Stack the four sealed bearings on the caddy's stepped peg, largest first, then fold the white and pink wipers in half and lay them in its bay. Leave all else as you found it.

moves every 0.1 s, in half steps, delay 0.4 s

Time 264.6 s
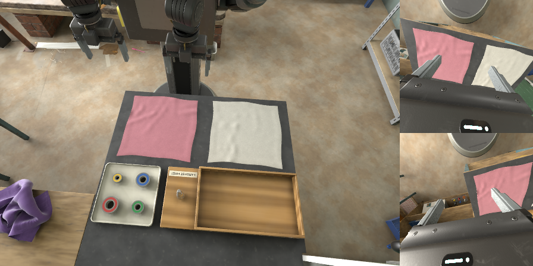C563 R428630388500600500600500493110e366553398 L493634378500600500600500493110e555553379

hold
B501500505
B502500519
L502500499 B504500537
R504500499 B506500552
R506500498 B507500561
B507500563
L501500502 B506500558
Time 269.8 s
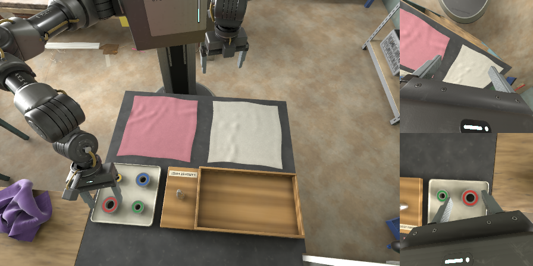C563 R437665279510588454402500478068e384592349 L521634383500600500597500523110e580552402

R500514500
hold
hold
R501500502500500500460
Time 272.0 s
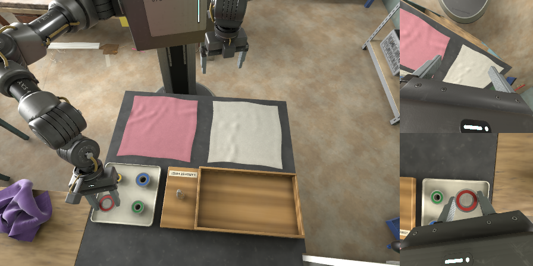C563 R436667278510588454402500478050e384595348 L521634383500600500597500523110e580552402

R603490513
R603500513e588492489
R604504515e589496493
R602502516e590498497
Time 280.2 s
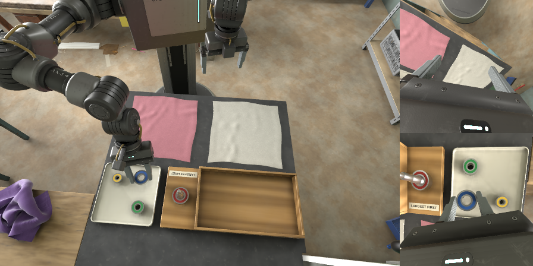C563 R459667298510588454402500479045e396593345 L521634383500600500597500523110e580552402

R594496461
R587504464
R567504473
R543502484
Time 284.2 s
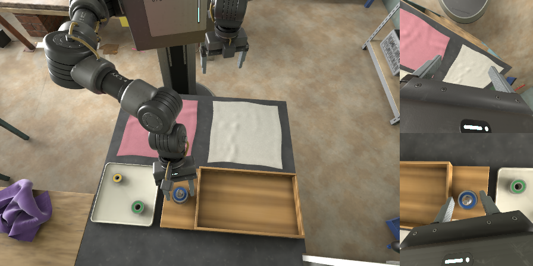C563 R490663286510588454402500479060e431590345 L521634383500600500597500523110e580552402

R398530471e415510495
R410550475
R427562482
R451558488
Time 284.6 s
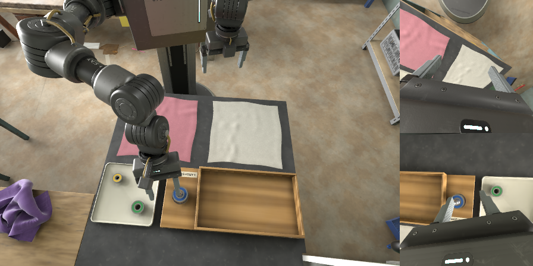C563 R481653283510588454402500479060e422583346 L521634383500600500597500523110e580553402

R472542493
R489520498
hold
hold
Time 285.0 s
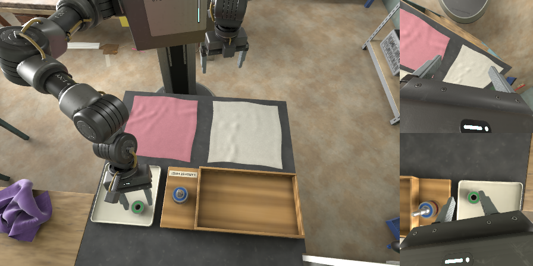C563 R460664278510588454402500479056e406588345 L521634383500600500597500523110e580552402

hold
R500512500
R500522500
R500528500
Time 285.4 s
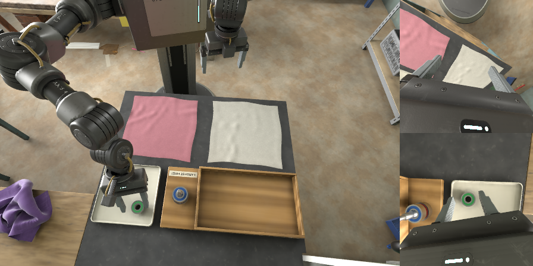C563 R458668277510588454402500479056e403592344 L521634383500600500597500523110e580552402

R502528499
R502524499
R500520500
hold
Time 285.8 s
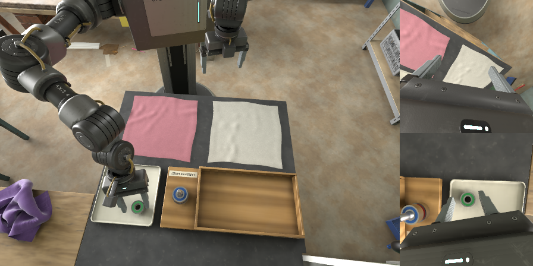C563 R457671277510588454402500479056e403593344 L521634383500600500597500523110e580552402

hold
hold
R500500500500500500460
R500500500500500500460
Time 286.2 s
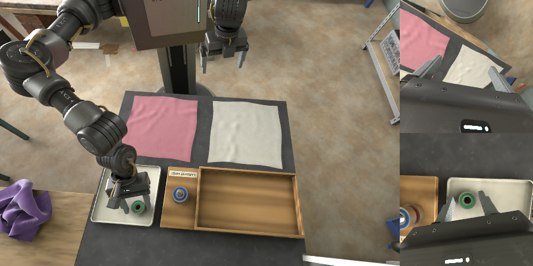C563 R458676277510588454402500479056e404597343 L521634383500600500597500523110e580552402

R500500500500500500460
R500500500500500500460
R500500500500500500461
hold
hold
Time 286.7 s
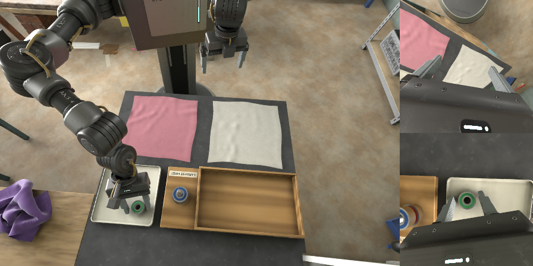C563 R458676277510588454402500479046e404597343 L521634383500600500597500523110e580552402

hold
R501484502
R501464502
R503434501
R510414503
R531408510
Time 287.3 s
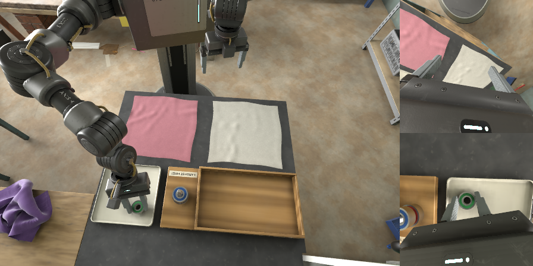C563 R458676277510588454402500479038e404597343 L521634383500600500597500523110e580552402

R555420516
R578450521e569462507
R594478525
R599494526
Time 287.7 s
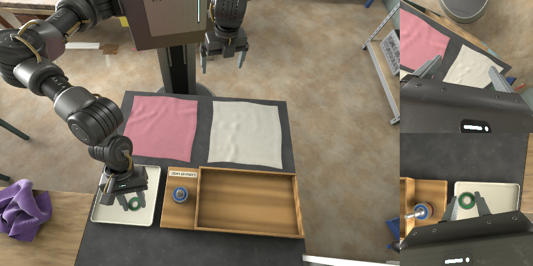C563 R458664277510588454402501479038e404590345 L521634383500600500597500523110e580552402

R592502526
R569504519498500501500
R543504512
R521504505
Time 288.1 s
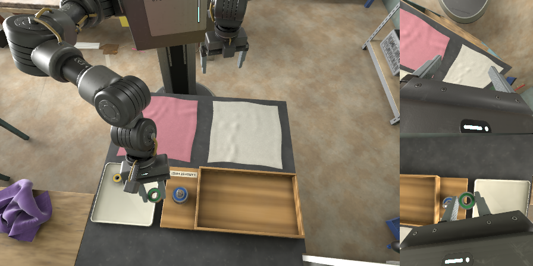C563 R477652282510588454402500479038e417582346 L521634383500600500597500523110e580552402

R507504502
R500504500
hold
hold
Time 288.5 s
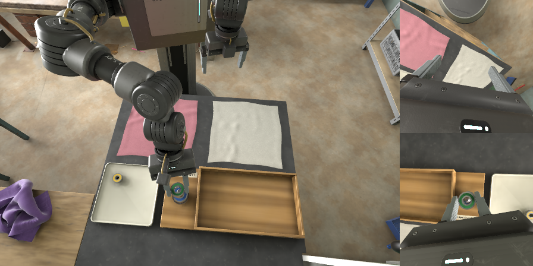C563 R490653286509588454402500479038e431583347 L521634383500600500597500523110e580552402

hold
R500512500
R499524498
R497528499
R498524501
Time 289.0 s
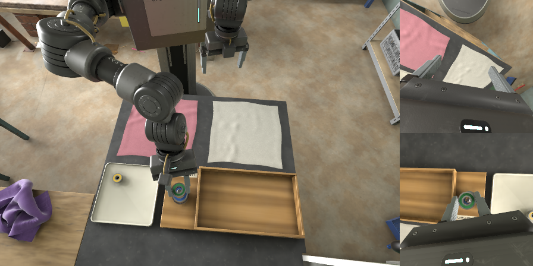C563 R490654286510588454402500479038e432583347 L521634383500600500597500523110e580552402

R501520502
R501518502
R500522500
R500520500
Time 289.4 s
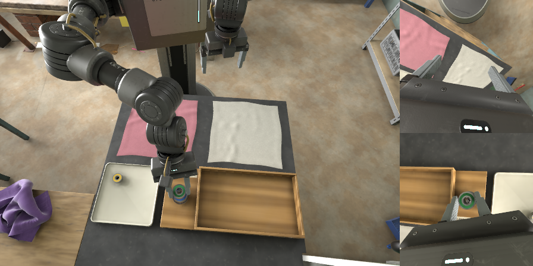C563 R490658285510588454402500479038e431586346 L521634383500600500597500523110e580552402

R500512500
hold
hold
hold
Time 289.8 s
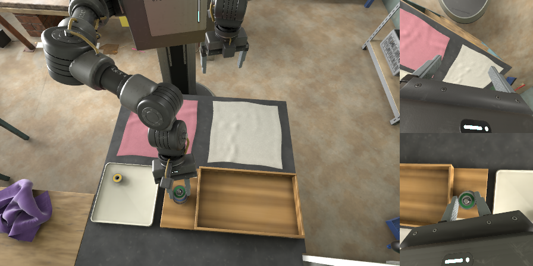C563 R490662286510588454402500479038e431589346 L521634383500600500597500523110e580552402

R500500500500500500515
hold
hold
hold
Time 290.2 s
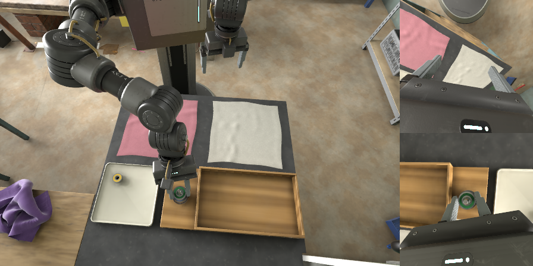C563 R490664286510588454402500479038e431590345 L521634383500600500597500523110e580552402

R500500500
hold
hold
R500486500
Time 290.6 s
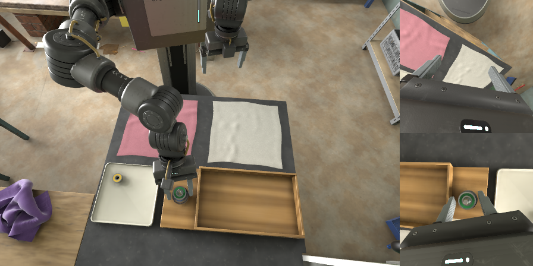C563 R490664286510588454402500479053e431590345 L521634383500600500597500523110e580552402

R498468501500500500495
R489446504
R475434507
R443456514
R416490522
R403508525e396488502
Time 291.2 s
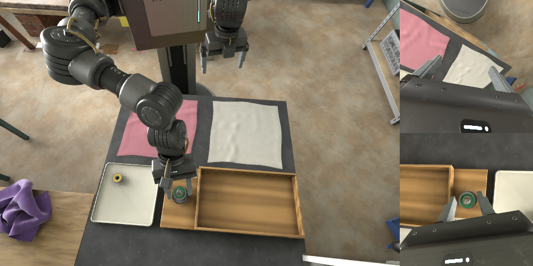C563 R490661285509588454402500479048e431588346 L521634383500600500597500523110e580552402

R403510525502500499500e398496506
R403510525e399502509
R405512526
R407524525
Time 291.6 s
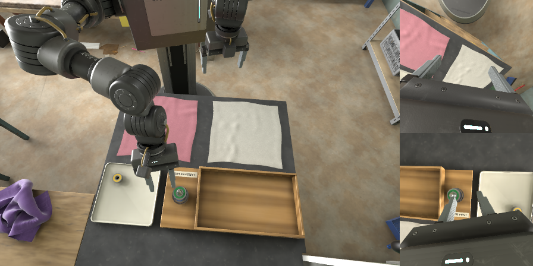C563 R476652289510588453402500479048e418582346 L521634383500600500597500523110e580552402

R411538524
R422552520
R436556517
R457546511
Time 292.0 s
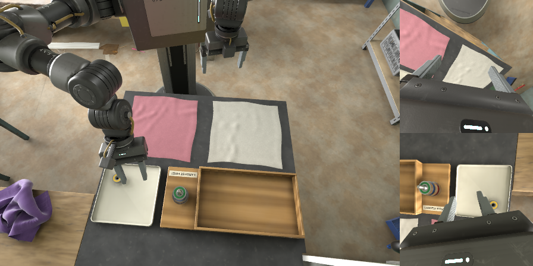C563 R458654294510588454402500479048e396581348 L521634383500600500597500523110e580553402

R473532508
R491514503
R498504501
hold
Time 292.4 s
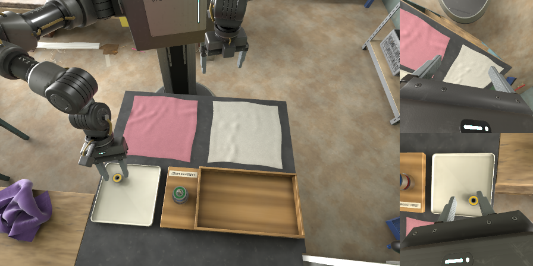C563 R441664299510588454402500479048e379588352 L521634383500600500597500523110e580553402

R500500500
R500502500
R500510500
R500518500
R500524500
